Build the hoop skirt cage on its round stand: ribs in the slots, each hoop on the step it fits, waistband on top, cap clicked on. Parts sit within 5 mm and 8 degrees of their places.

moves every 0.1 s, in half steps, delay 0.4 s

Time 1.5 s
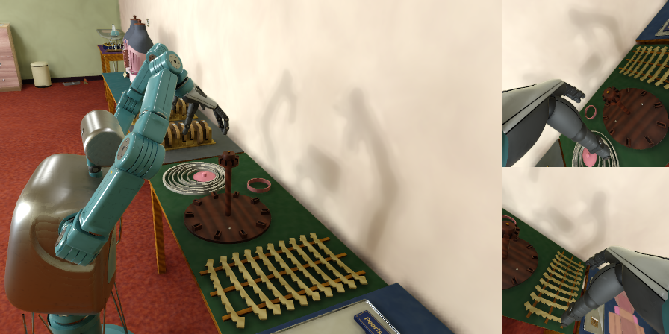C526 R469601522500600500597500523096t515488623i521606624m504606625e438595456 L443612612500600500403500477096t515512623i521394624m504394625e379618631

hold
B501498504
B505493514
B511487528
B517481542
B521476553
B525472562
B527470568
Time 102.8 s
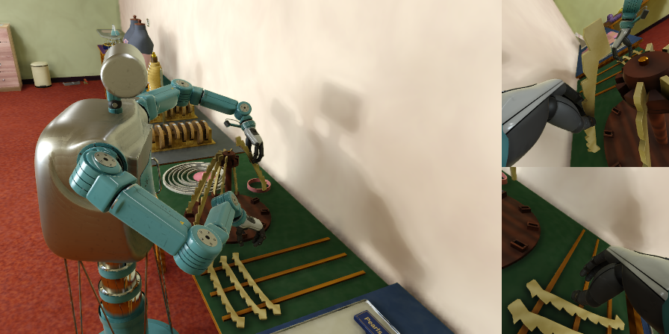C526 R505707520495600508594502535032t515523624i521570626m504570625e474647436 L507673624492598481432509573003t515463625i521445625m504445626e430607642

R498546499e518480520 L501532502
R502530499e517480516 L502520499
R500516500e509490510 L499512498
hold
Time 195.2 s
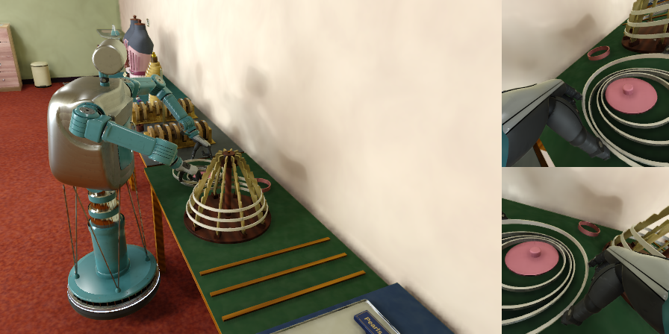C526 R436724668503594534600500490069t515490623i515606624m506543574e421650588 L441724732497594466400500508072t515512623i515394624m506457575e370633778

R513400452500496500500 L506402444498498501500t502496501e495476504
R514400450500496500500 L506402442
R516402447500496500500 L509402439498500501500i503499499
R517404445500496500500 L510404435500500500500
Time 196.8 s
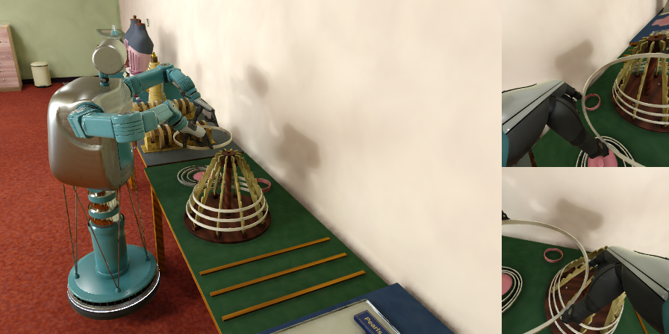C526 R451655620501594534600500498069t515491623i515606623m506543574e402606533 L452656684500594466400500501069t515509622i515393623m506457575e395611764

R553504411500498500500 L550504402t504499501
R555526417e483518484 L553526409e549504413
R556548429i502497501e493518490 L554550422
R554568442i502496502 L553568432
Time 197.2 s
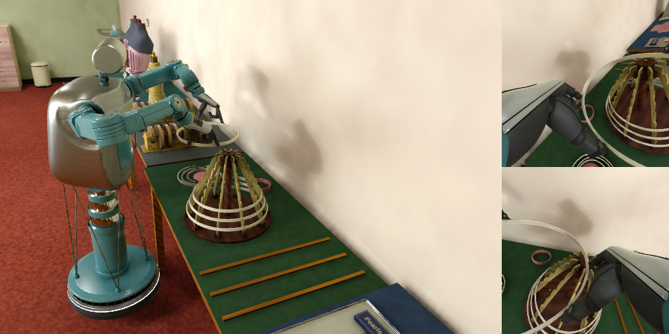C526 R461646601500594534600500499069t515491623i515607623m506543574e392607524 L461647665499594466400499499069t515509622i515392623m506457575e410605747

R550584456 L549584448
R543592471 L546592459e522546446
R536596481 L540594472
R530594489i502496502 L532592480
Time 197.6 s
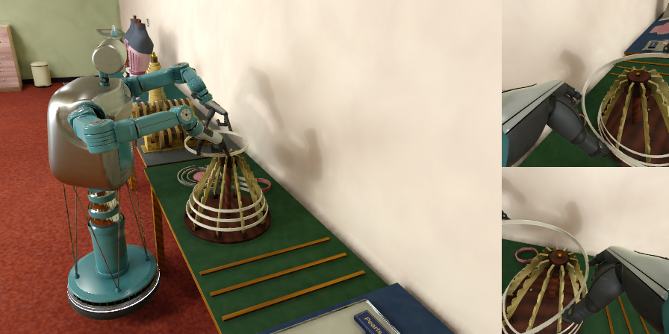C526 R472653584500594534600500500069t516491623i516607623m506543574e390612522 L472654648499594466400499499070t515509623i515392623m506457575e419609730

R522584496 L521584487i503497498
R511570501 L512568490
R504556505 L505554494t504498500
R500546506i502497501 L499544496
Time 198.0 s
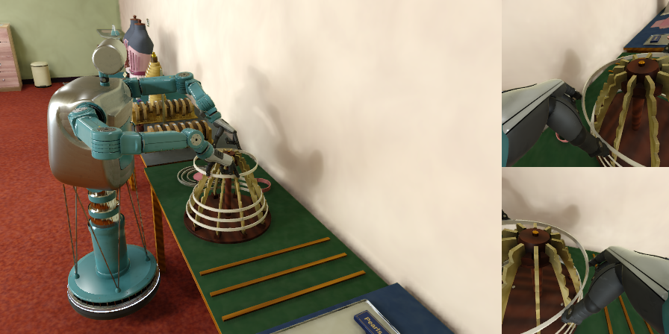C526 R481673577500594534600500500069t516491623i515607623m506543574e395619525 L481673641499594466400499499070t515509623i515393623m506457575e422620721

R500540506 L499538496e502516491
R500536506t502502501i502498501 L500536494
R497530505i502500500 L500528494i501497498
R498524507 L498522494t505499500i501497498
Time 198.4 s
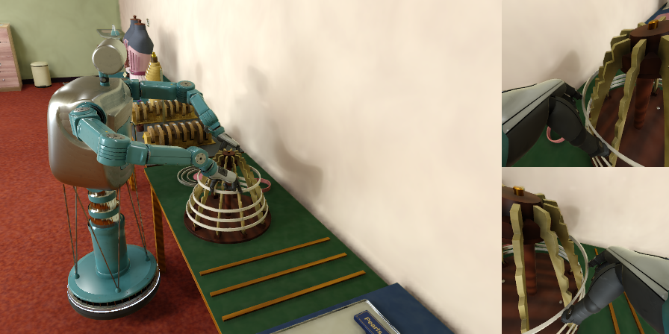C526 R484686576500594534600500499068t516491623i515605624m506543574e397624526 L484687640499594466400499499069t515509623i516393623m506457575e423628719

R498518507i502501500 L499516496i501497498
R500510506 L501510496i501497498
R500506506t502502500i503502500 Lt506499501i501497498
Ri503501500 Li501497498
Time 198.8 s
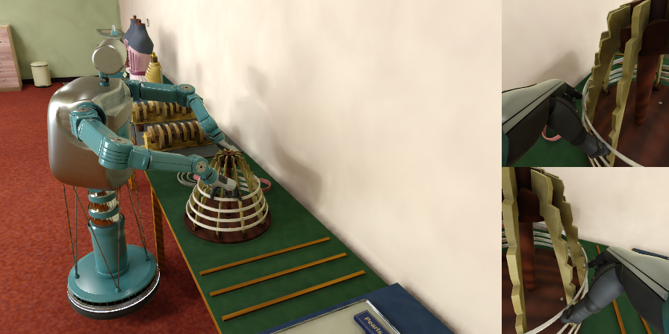C526 R484693576500594534600500499068t516491623i515603625m506543574e398626527 L484694640500594466400499499069t515509622i516392623m506457575e423631718

Li501497498
Ri502501500 Li501496498
Li501496498
Rt503501500 Lt505498500i501496498
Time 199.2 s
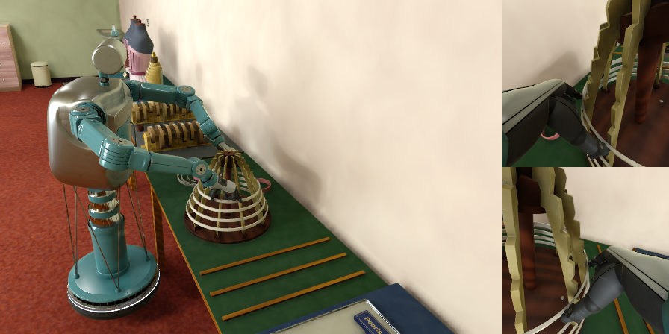C526 R484695576500594534600500499068t516491623i516605624m506543574e398627527 L484696640500594466400499499070t516510622i516393623m506457575e423632718

R499502504 Li501496498
R499502502 L499500498i501496498
R499500496t504501500 L499500504
R499498490i501498501 L501496510
R496486480 L499492523t503499500i500497498
R490470472t500499501i499499501 L497488538t500499500i499500500
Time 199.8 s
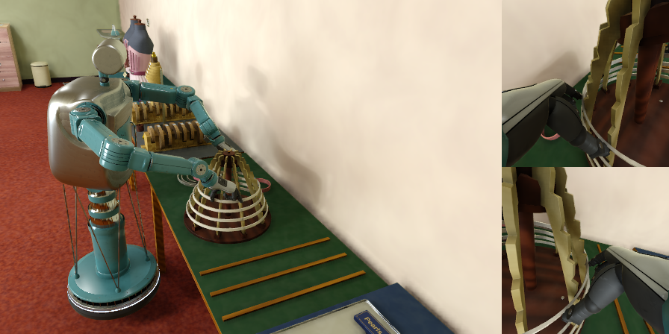C526 R484695576500594534600500500068t516492623i516607623m506543574e398627527 L484696640499594466400499500070t516509622i516392623m506457575e423632718

R473450481500502500500t497497501 L489494549t496503501i499501501
R456434492t497496501i499501500e458468471 L480502554e486490552
R446422508498504501500t497497500 L475512555t497503500
R441418519499504502500 L473516558t498501500
